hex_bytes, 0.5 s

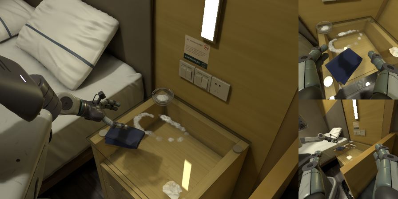R 189 589 145, -17 7 98, 97 18 16, 126, tips 0 -75 146, 12 74 147, -12 74 147. L -125 758 747, 76 58 31, 37 1 -93, 100, tips 0 59 146, 12 -58 147, -12 -58 147. Camera 904, -1 67 74, 100 1 0

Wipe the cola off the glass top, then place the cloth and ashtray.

done
